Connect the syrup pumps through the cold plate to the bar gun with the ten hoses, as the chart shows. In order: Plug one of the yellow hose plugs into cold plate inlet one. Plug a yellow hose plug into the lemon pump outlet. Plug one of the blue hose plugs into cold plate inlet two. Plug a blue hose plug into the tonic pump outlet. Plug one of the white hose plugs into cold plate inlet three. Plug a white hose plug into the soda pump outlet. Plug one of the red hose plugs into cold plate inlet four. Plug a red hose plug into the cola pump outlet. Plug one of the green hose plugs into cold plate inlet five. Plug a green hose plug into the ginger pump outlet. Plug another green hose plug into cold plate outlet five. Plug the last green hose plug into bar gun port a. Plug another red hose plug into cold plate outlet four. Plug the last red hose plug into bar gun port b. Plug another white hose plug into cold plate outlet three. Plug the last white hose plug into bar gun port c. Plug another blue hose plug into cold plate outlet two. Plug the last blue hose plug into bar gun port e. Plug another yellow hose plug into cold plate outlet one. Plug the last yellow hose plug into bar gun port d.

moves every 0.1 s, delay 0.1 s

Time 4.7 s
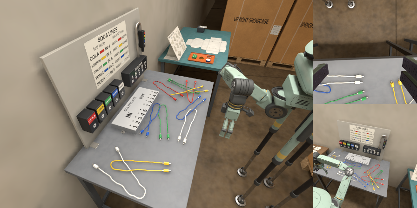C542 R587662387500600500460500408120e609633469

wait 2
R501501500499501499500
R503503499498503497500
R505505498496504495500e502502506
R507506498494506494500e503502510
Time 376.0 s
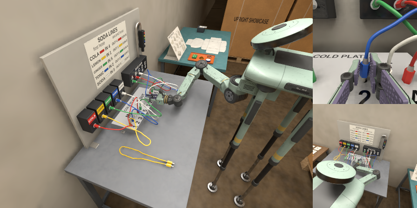C542 R482708503408515536536500593017e591670550

hold
R500510499504500498500
R500517499508499496500
R499522500505499494500
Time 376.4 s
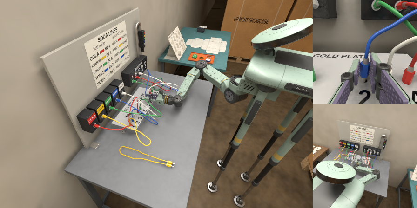C542 R482708503408512536536494593017e589670549

R499526502500500491500
R499527502
R499527502497500491500
R499527502497500490500
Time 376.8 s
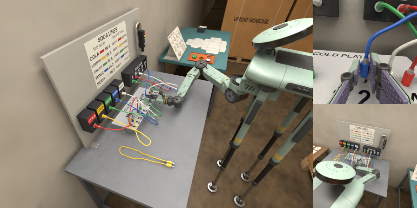C542 R482708503408512536536492593017e589670549

R499526502497500490500
R500520501499500495500
R502514501501500500500
R502512501501500500500
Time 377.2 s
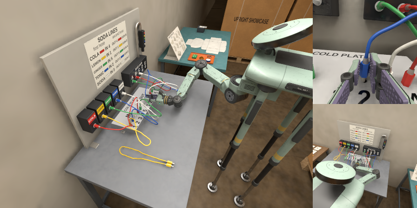C542 R482708503408512536535492593017e589669549

R501512501499500498500
hold
hold
hold
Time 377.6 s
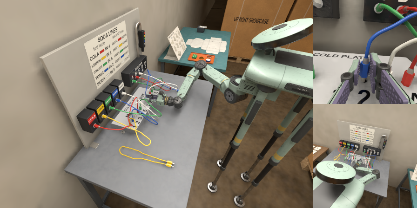C542 R482708503407510536535492593017e589670549

R500508501
R500504501
R500500501
R500496501
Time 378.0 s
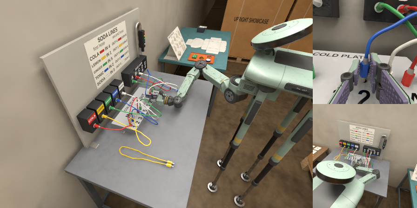C542 R482708503407512536535492593017e589670549

R501492501
R501490500
R500494500
hold
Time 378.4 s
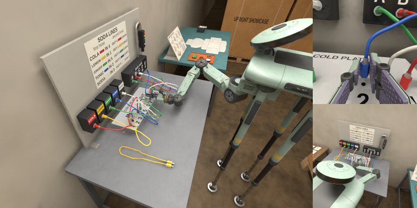C542 R483705503408513536535492593017e590667549

hold
R500500500
hold
hold
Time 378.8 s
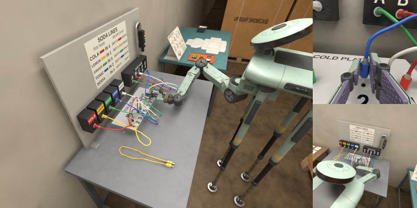C542 R482705503408513536535492593017e590667549

hold
R500503500501500501500
R500506501502501501500e496501498
R500507501
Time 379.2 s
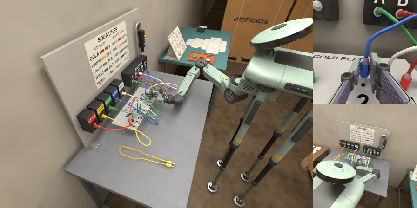C542 R483706503408512536536491593017e590667549

R500506500
R500506500
R500506500
R500506500
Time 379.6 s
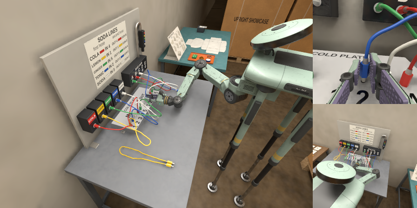C542 R482708503408511537536491593017e589669548

R500507500
R499511501500500499500
R499514501499500496500
R498516501498500495500
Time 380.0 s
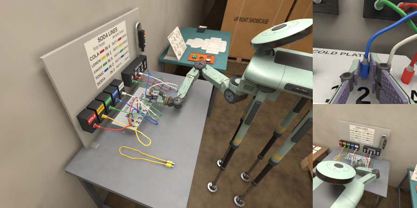C542 R482711503408512537536490593017e588670548

R499518501497500494500
R499518501498500494500
hold
R498514501498500493500
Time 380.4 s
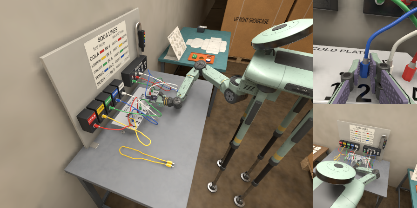C542 R482712503408514537536491593017e588670548

R498513501
R500507501499499499500
R501501500502499504500
R501500500502500504500
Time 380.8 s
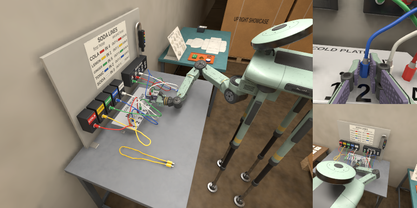C542 R482712503408513536535491593017e589671549

R500499500
hold
hold
R500499500500500500511
hold
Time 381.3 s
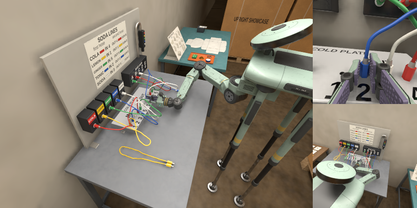C542 R483712503408512537536491593017e588671548

hold
hold
R503500499
R508500497
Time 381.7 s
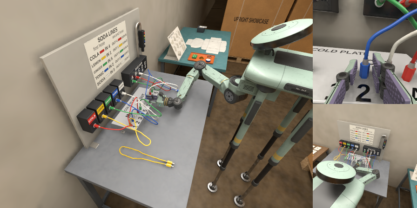C542 R483711503408511537536491593028e588671549

R517498493499500497504
R528497489496500490500
R536496486492501481500e516481507
R539495485489501473500e517475504
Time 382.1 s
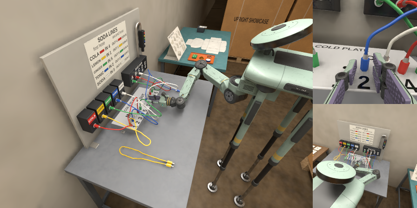C542 R489711500409518536535491593032e591669550

R538493485487501467500e517470503
R536489485487501466500
R533481486487501467500
R524465490489500472500
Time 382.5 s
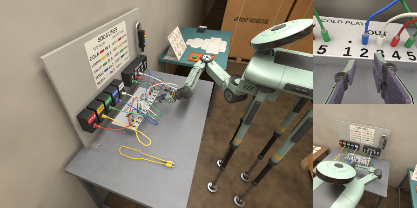C542 R505708494426560531533492594032e598657551

R516451497491500477500
R518461518492500480500
R525481540493499481500
R530494555493499481500
